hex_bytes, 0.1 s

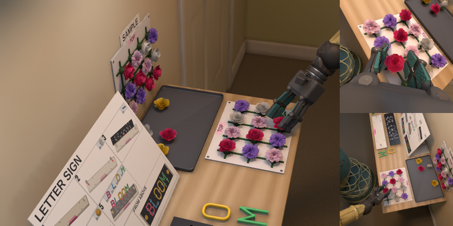R 275 908 1101, -62 72 -32, -45 1 89, 49. Base. Camera 963, -3 62 78, 100 5 0

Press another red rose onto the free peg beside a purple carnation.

7E37FF827800800800B24800800800
